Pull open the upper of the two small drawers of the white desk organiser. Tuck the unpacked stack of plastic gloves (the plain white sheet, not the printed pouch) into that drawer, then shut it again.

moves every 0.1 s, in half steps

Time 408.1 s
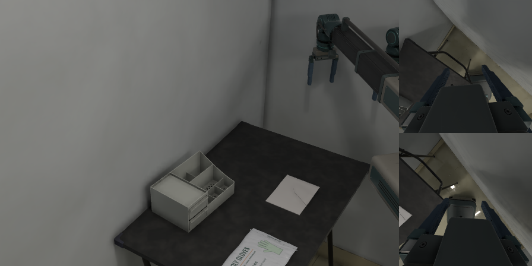C534 R673758692501600500598499521080e685695670 L619758723500600500598500521080e624695697

R501496497500500500460 L501496497500500500460
R501496497500500500460 L499496494502498499460
R501496497500500500460 L498496488505496497460
R492496498501498502500 L494496473509490495500
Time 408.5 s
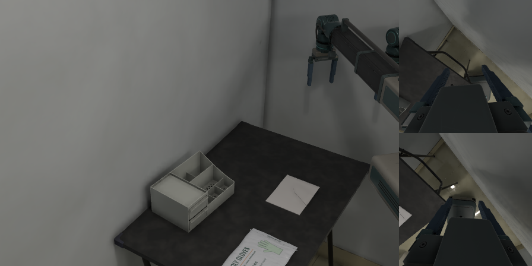C534 R673758692501600500598500521057e685695670 L618758722501600502597498523078e623695695

R479496496503496505460 L490494458515486494500
R458496492508492509460 L483492445520480491460
R436494488511488515464 L477488435524476489464
R413492485514484520500 L473486433525476488500
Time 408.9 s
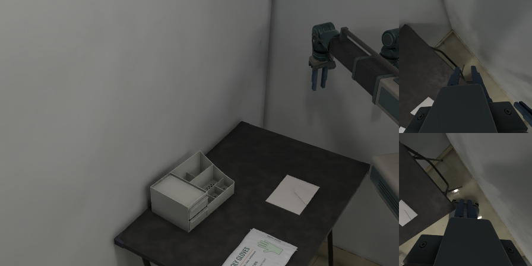C534 R662758691492600505596506528000e681695667 L614757710507598518592487537021e618695677

R395488482516482523500 L468482433525476488500
R388484477517480525500 L466480432525474488500
R386480473516480528500 L463476431525474488500
R388476470516480528500 L460474431525474488500
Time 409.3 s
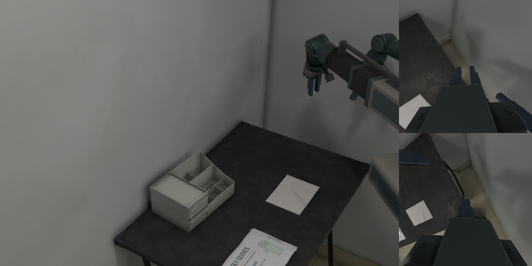C534 R638755686472595514588519543000e672695658 L606753695511592538582470549020e611695651

R390474469517480525500 L456472431525474488500
R391470466517480525500 L452468428525474488500
R391468463515480526500 L451466427525474488500
R395464461515480526500 L448464426525474488500
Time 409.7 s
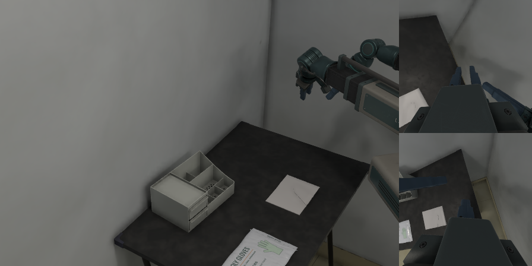C534 R614749678453586519576528559000e662695649 L595747680510582556568453557020e604695626

R397462460517480525500 L446462425525474488500
R399460456517480525500 L442460423525476488500
R401458453517480525500 L441460421525476488500
R402454450517482525500 L438458420524476489500
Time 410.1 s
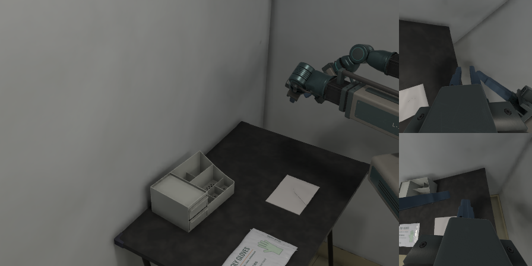C534 R592742669436574521561533573000e652695641 L582739663505569572552436557020e598695602

R405452446515482526500 L438458420524476489500
R408452444515480526500 L436458421522476490500
R410450443517480525500 L435460422522476490500
R412448440517480525500 L433460423522478490500
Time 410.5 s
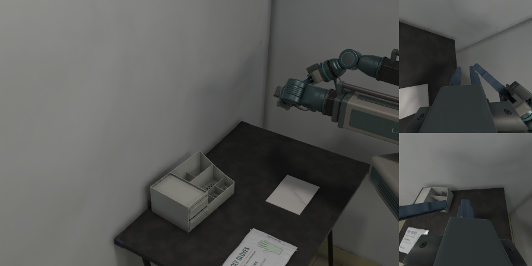C534 R571732657421559518544533584000e643695633 L567731646497556583536423553020e592695583

R415448436514480524500 L429460425520478491500
R418446434514480524500 L429462423520478491500
R420444433515480526500 L433462419520480491500
R423444429517482525500 L438460416520480491500
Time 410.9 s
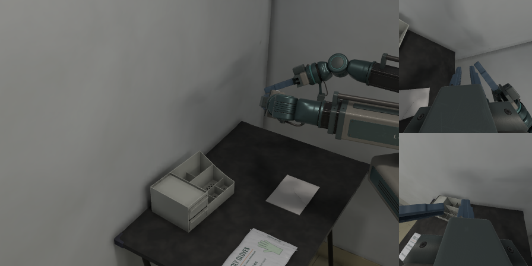C534 R553721643410542511525529592000e633695625 L552723629488544589522414545020e585695567

R426444427517482525500 L443462413520480491500
R429444423517480525500 L447462411520480491500
R432442421515480526500 L447462411520480491500
R435442419515480526500 L442464411518480492500
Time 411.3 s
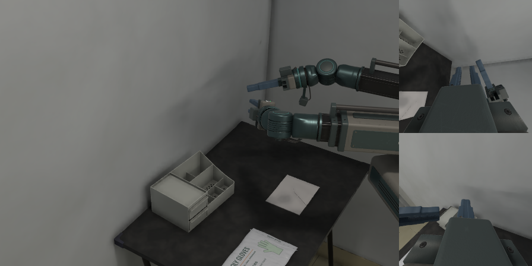C534 R537710626403524501507521597000e623695616 L539715610477532592510407535020e580695551

R439444417517480525500 L439466413518482492500
R441444414517478525500 L439466413517482490500
R444444410517478525500 L438468411517482490500
R451446415517480525500 L439468410518482492500
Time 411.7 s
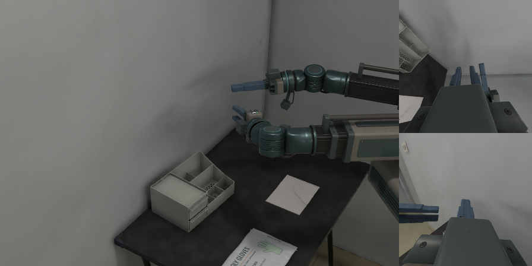C534 R524700607401507488489509599000e612695608 L525709590467522592499403523020e573695536

R461452423513484523500 L439468410517482493500
R473464441510486517500 L446472418517484493500
R484474461507490512500 L451474427515486494500
R493484479504494507500 L463480443511488496500
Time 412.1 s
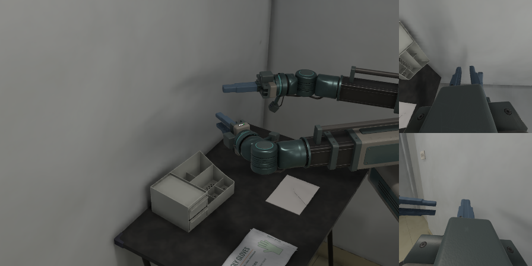C534 R519693596402497479479501598000e605695602 L514704573457513589492401511020e567695523

L476486463507492496500
L489492481503496498500
hold
R503496501
hold
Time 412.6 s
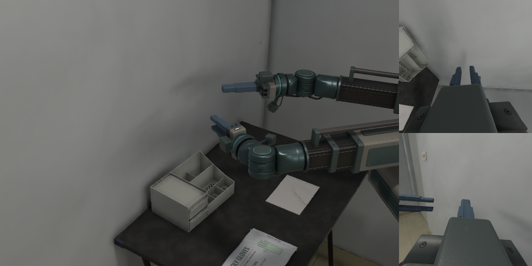C534 R518693596402496479479500598000e604695602 L511703569455512589490401509020e565695519

L503496501
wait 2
R504496500 L504494500
hold
L504496500
R503496501 L503496501
hold
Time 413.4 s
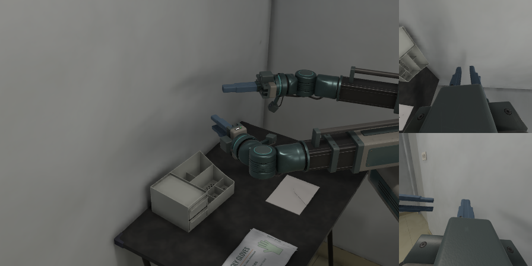C534 R519693596402496479479500598000e604695602 L511703570455512589490401508020e565695519

hold
R503502501 L503502501
R503510501e499516498 L503512501e500516500
R502522499e499526498 L502522499e500526500
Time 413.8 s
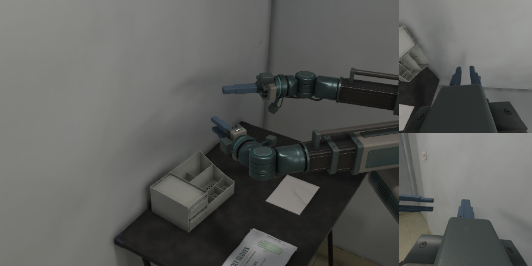C534 R519695596402496479479500598000e604696602 L512705570455512589490401509020e565696520

R502532499e499536498 L502530499e500536500
R502540499e499540498 L502540499e500540500
R503548501e499544498 L503548501e501544502
R503552501e499546498 L503552501e501546502
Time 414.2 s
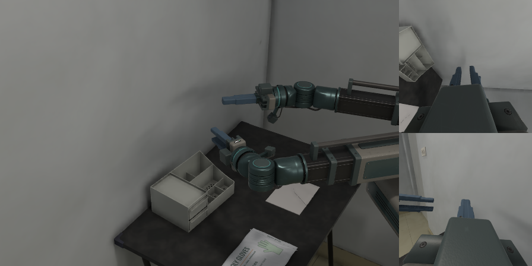C534 R519705596402497479479500598000e604705602 L511715570455513589490401509020e565705520

R503550501e499544498 L503550501e501544502
R503548501e499544498 L502548499e500544500
R503546501e499544498 L502546499e500544500
R503544501500500504500e499544498 L503544501e500544500
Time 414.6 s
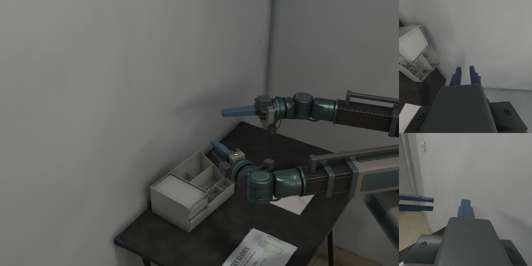C534 R519715596402498479479500598000e604715602 L511725570455514588489401510020e565715520

R502546499e499544498 L503546501e501544502
R502548499e499544498 L503546501e500544500
R502546499e499544498 L502546499e500544500
R503546501e499544498 L502544499e500544500
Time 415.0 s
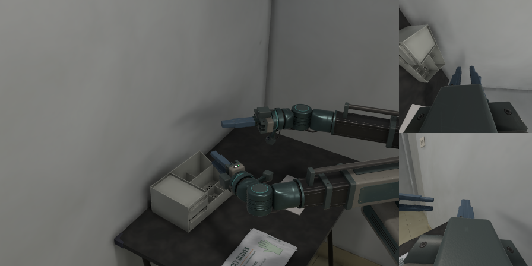C534 R519725596402498479479500598000e604725602 L511735570455514588489401510020e565725520

R503544501e499544498 L502544499e500544500
R503546501e499544498 L503546501e501544502
R503546501e499544498 L503546501e501544502
R502546499e499544498 L503546501e501544502
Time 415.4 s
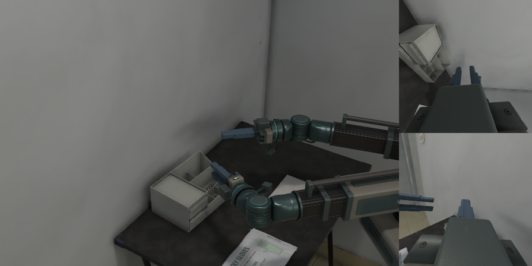C534 R519735596402498479479500598000e604735602 L511745570455514588489401510020e565735520

R502546499e499544498 L502544499e500544500
R502546499e499544498 L502546499e500544500
R503546501e500544500 L502544499e500544500
R503546501e500544500 L503544501e501544502
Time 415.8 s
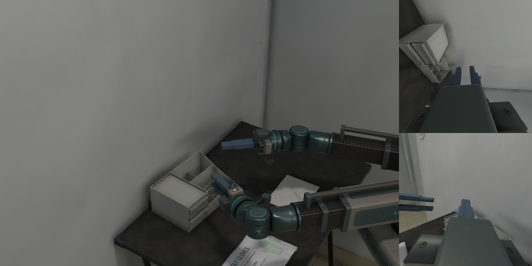C534 R519745596402497479479500598000e604745602 L511755570455513588490401510020e565745520

R503542501e499544498 L503542501e501544502
R502534499e499544498 L503536501e500544500
R502524499e499534498 L502524499e500534500
R502514499e499520498 L502512499e500520500
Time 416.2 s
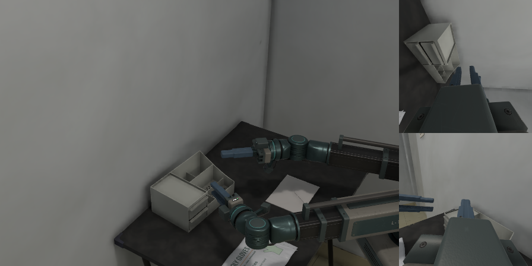C534 R519752596402496479479500598000e604754602 L511762570455512589490401508020e565754520

hold
R503498501
hold
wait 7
R502500499 L502500499
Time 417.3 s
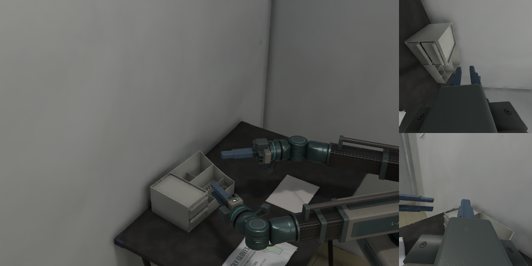C534 R519753596402496479479500598000e604755602 L512763570455512589490401508020e565755520

R502512499e499516498 L502512499e500516500
R503530501e499532498 L503528501e501532502
R503544501e500542500 L503544501e501542502
R503554501e500546500 L503554501e501546502
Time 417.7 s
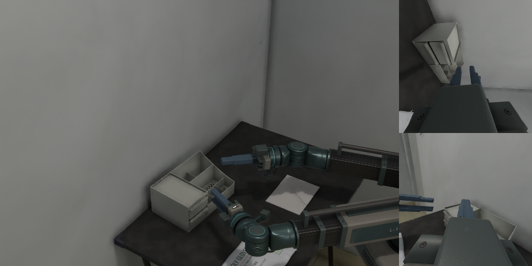C534 R519760596402497479479500598000e604761602 L512770570455513589490401509020e565761520

R502552499e499544498 L502552499e500544500
R502548499e499544498 L502548499e500544500
R502546499e499544498 L502546499e500544500
R501544502e499544498 L501542502e500544500
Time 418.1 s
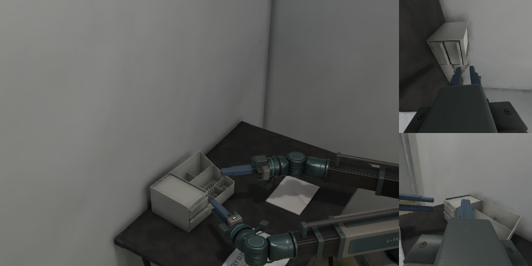C534 R519771596402497479479500598000e604771602 L512781569455513588489401510020e565771520

R501532502e497544499 L501532502e500544500
R503516501e499526498 L502516499e500526500
L502500499
hold
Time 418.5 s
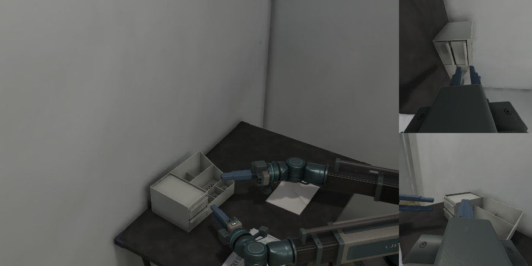C534 R519774596402496479479500598000e604777602 L512784570455512589490401508020e565777519

hold
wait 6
R494498497
R483498494
R466500489499500498500
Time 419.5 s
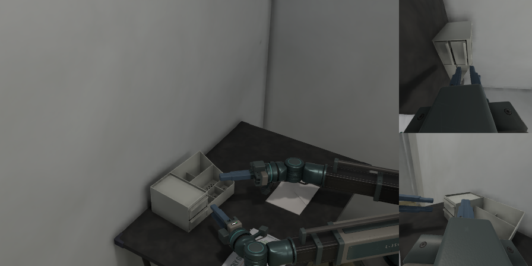C534 R517775595402496479479500598000e602777602 L512784570455512589490401508020e565777520

R451502487501500497500
R436506481501500497500
R433506479501500495500
R439508482501500495500 L499496503
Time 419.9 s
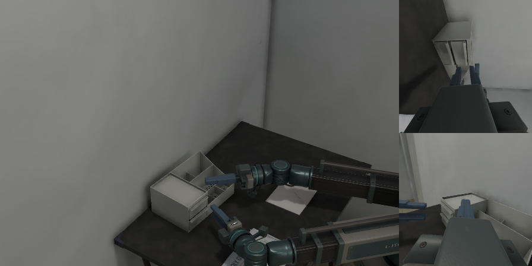C534 R504776591402499479479500598000e590777599 L511784570455512589490401508020e565777520

R453510486501500495500 L493496508
R469510490501500495500 L486498515500498500500
R485510495501500495500 L479498519
R497506499500500496500 L476500523499498498500
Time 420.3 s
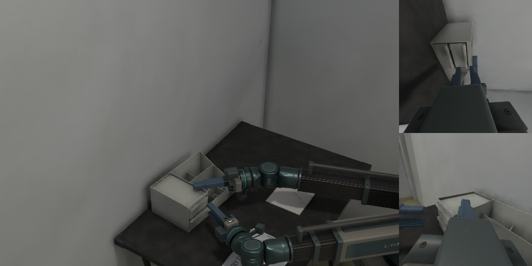C534 R496779589402503479479500598000e582777597 L508785573455512588490401509020e563777522

R500504500501500497500 L472500523
L477498520
L479500516
L486500512
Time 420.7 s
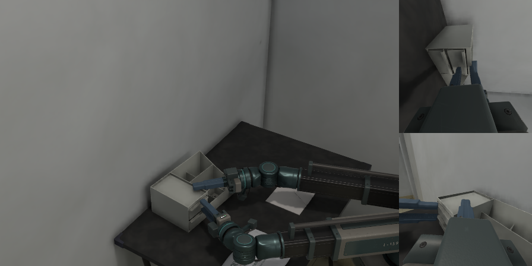C534 R496779589402504479479500598000e582777597 L503785577454513588489401509020e557777525

L490500510
L492498507500500500500
L494498506
L495498503
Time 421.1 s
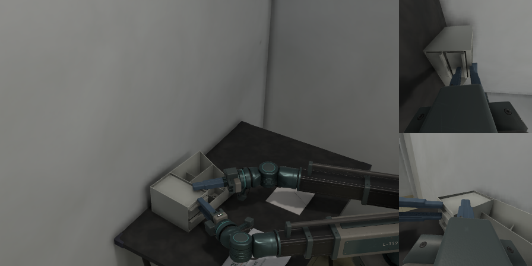C534 R496779589402504479479500598000e582777597 L501785578454513588489401509020e556777527

L496498505
hold
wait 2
L499498503500500500480
hold
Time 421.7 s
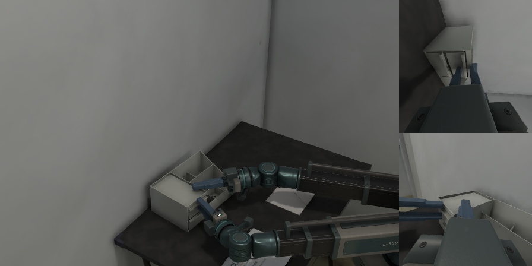C534 R496779589402504479479499598000e582777598 L501785579454513588489401509020e555777527

hold
hold
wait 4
L501494502
L503494498
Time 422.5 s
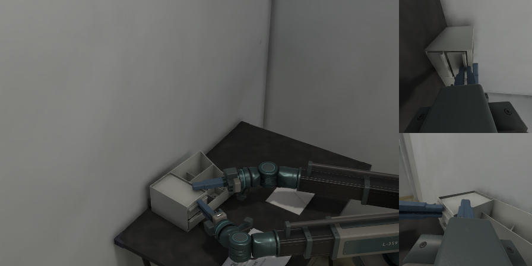C534 R496779589402504479479500598000e582777597 L501786579454514588489401510005e555777527

L510494494
L518496487
L529496479
L540496473
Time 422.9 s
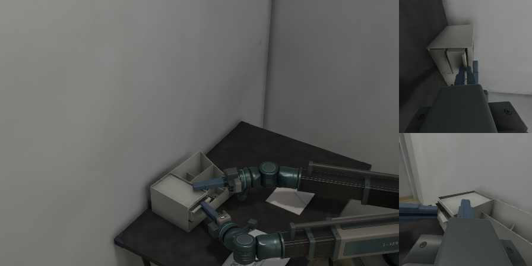C534 R496779589402504479479500598000e582777597 L505786576454514588488401509005e558777525

L546496467
L551496464
L554496462
L556496461
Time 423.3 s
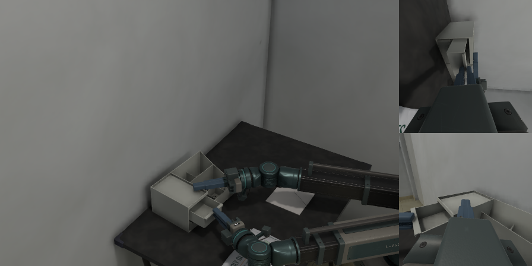C534 R497779589402504479479500598000e582777597 L514786568454514588488401509005e567777520

L553496463
L547496466
L541496472
L532496479
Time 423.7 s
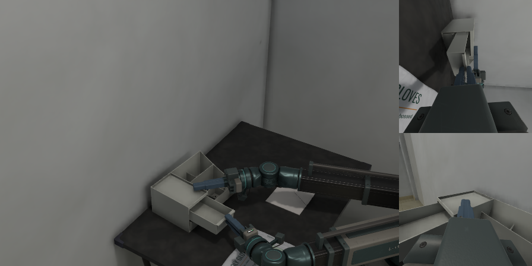C534 R497779589402504479479500598000e582777597 L523786561454514588488401509005e576777515

L523496487
L515496494
L510496497
hold
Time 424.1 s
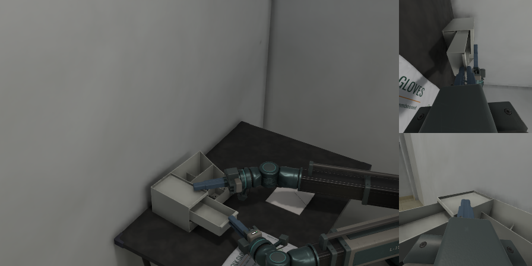C534 R497779589402504479479500598000e582777597 L525785560454514588488401509005e578777513

L506496499
hold
hold
L501498502500500500500
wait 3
R498498501500500500500 L504496500500500500525
R498494501499500503500
R506486503499500505500 L506496499
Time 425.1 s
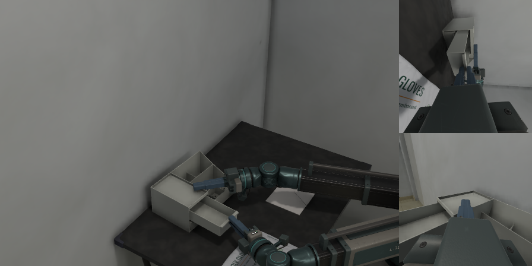C534 R497779589402504479479500598000e582777597 L525785560454513588488401509011e579777513

R516478504498500508500 L507496496
R532474507499500510500 L512496493498502501500
R542476508499500510500 L518496487
R542480508 L522496485500500500500
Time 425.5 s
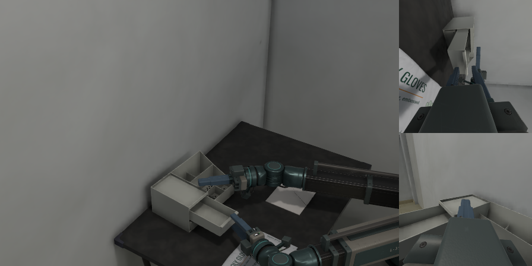C534 R502775590402497479479500598000e588777598 L527785558455514588489401509030e580777512

R532486507499500505500 L520496486
R518490503 L514496492
hold
hold
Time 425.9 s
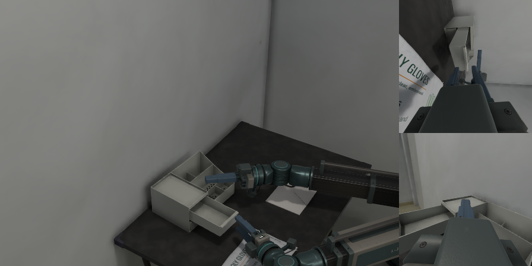C534 R506774591402495479479500598000e592777599 L530785556454513588489401509030e583777511

hold
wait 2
R502490499e498492501 L502490499e499492498
R502476499e498478501 L502476499e499478498
R502460499e498464501 L502460499e500464500
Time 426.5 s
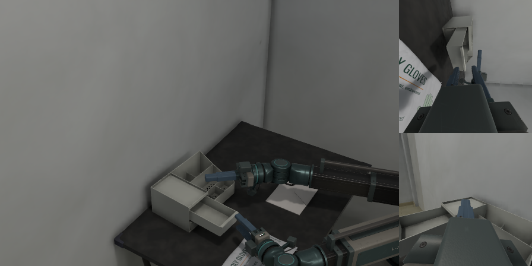C534 R506771591402495479479500598000e592775599 L530783556454513588489401509030e583775511

R502448499e498458501 L503448501e500458500
R503438501e498454501 L503438501e500454500
R501440502e498456501 L501440502e499456498
R501446502e498456501 L500444500e497456499
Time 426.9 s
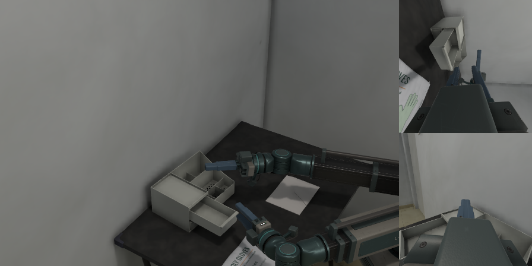C534 R506760591402493479479500598000e592765599 L530771557454512588489401508030e583765511

R502448499e498456501 L502448499e499456498
R502448499e500456500 L502448499e500456500
R502446499e498456501 L503446501e500456500
R503448501e498456501 L503448501e500456500
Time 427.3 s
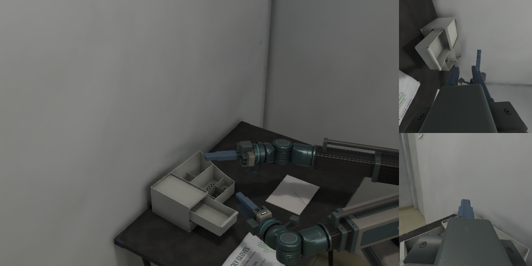C534 R506750591403493479479500598000e592755599 L530761556454512588489401508030e583755511

R503452501e498456501 L503452501e498456501
R503464501e498458501 L502464499e498458501
R502480499e498476501 L502480499e497476499
hold
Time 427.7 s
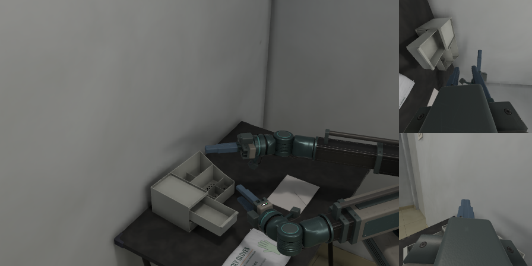C534 R506744591402495479479500598000e592747599 L530756556454514588489401509030e583747511

L501498502
hold
R503496501
R503496501500500500540
R505500504499500498540
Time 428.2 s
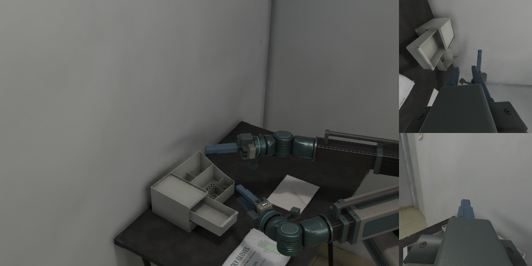C534 R506744591402495479479500598000e592747599 L530756557454513588489401509030e583747511

R509506508499504494540
R518520515499508489540
R528532521497512483540
R540544530496516477527
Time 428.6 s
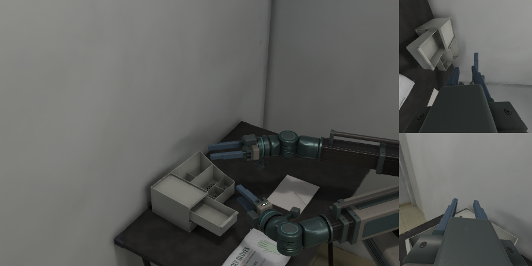C534 R510750595401504485486503599046e596747599 L530756557454513588489401509030e583747511

R550554536496520472500
R559560538497522470500
R563560538497522470500
R569562536497522470500
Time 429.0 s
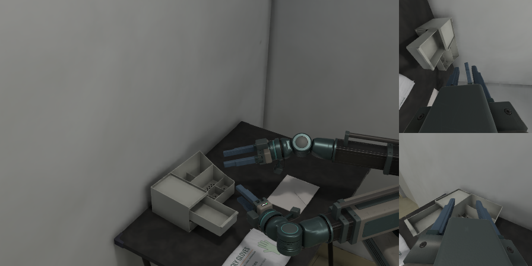C534 R523763603403525501502507600052e606747597 L530756557454513588489401509030e583747511

R574562536496522468500
R580562535494524469500
R584560535494524469500
R590558532496522468500
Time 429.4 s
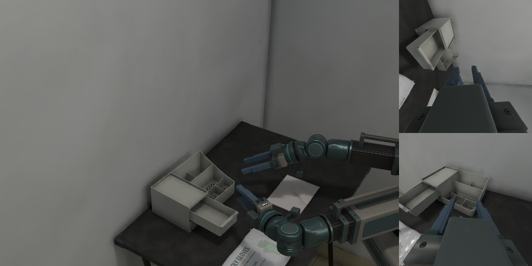C534 R540776610413546515521508597052e618747595 L530756557454513588489401509030e583747511

R594556527496522468500
R597554525496522468500
R601552523496522468500
R604548521495522471500
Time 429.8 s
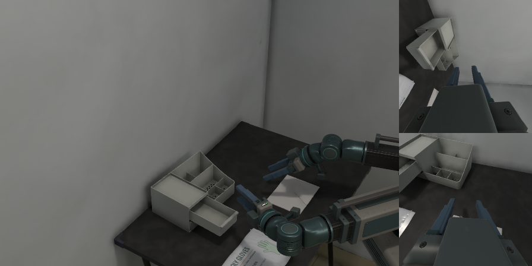C534 R561788616429565526538504592052e629747593 L530756557454513588489401509030e583747511

R607544517495522471500
R600538514496520472500
R587530510498516476500
R564520507497512483500
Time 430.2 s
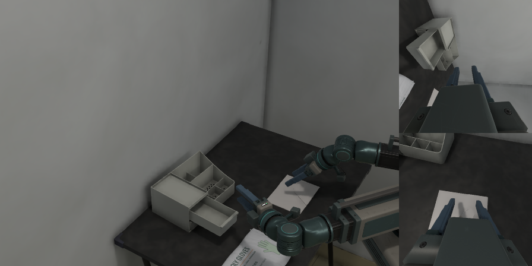C534 R581795619445577533550498586052e638747591 L530756557454513588489401509030e583747511

R541512504498508488500
R522506501
R510500501
hold
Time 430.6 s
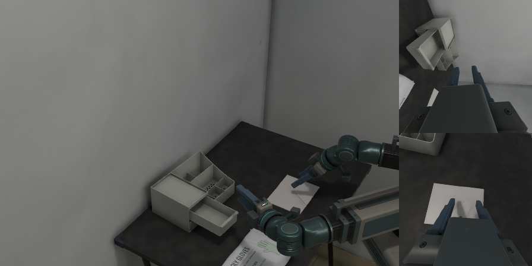C534 R585797619449579534552497585052e641747591 L530756557454513588489401509030e583747511

hold
R500498500
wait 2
R499498498
hold
